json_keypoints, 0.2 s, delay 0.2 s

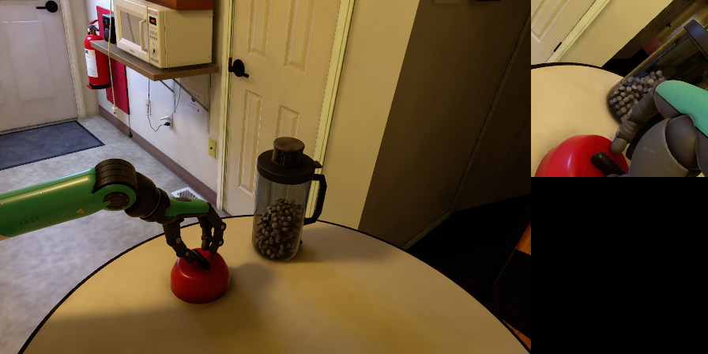R 552 -204 841, 14 -23 -96, 99 3 13, 28, tips 22 35 153, 30 82 154, 6 85 154. Camera 147 -730 1423, 65 57 -50, 70 -71 9
{"arm": {"points": [535.1, -176.2, 956.5, 528.0, -204.8, 837.8, 575.4, -203.3, 844.2], "thumb": [21.7, 35.3, 152.6], "index": [29.6, 82.0, 154.0], "middle": [5.9, 85.2, 154.4]}}

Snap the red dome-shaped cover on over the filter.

{"arm": {"points": [535.2, -176.1, 952.0, 527.3, -204.8, 833.1, 576.4, -203.2, 839.8], "thumb": [21.8, 33.0, 153.4], "index": [29.6, 83.4, 154.7], "middle": [5.8, 83.8, 154.4]}}
